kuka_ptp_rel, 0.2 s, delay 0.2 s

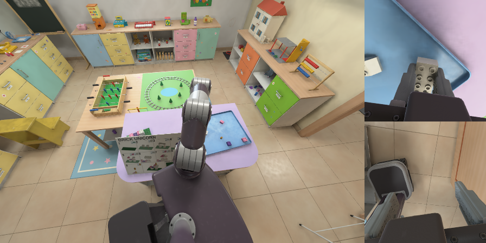R joints 43 17 30 101 0 31 -43, 323 -432 1031, 0 0 -100, 0 -100 0, 94. L joints 54 52 35 76 0 17 147, 292 511 834, 0 -1 -100, -36 93 0, 30. Torso joints 812. Base. Head 65 56. Camera -27 65 1676, 24 51 -83, 91 -42 0

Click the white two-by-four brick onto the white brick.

R: PTP_REL {A1 -0.01, A2 0.14, A3 -0.03, A4 -0.13, A5 -0.01, A6 0.05, A7 0.02}
L: PTP_REL {A1 6.96, A2 -2.39, A3 0.97, A4 2.50, A5 0.44, A6 -0.88, A7 -9.54}
L: GRIP(20.4)
